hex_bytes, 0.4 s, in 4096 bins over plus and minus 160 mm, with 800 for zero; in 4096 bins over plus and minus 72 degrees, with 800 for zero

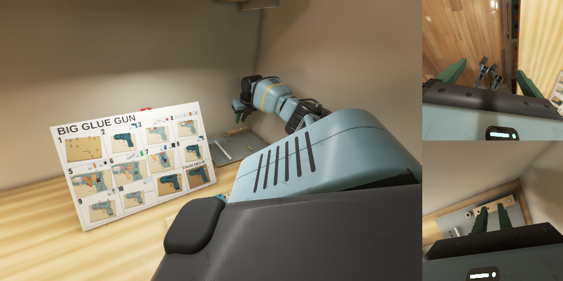R 146 401 792, -11 94 32, 95 1 30, 23. L -389 209 -217, 0 100 0, -8 0 100, 110. Base. Head -70 34. Camera 490, 0 55 83, 100 0 0

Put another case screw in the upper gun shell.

7F686F8BC7E380D858CAD800800800800800800000800800800800800
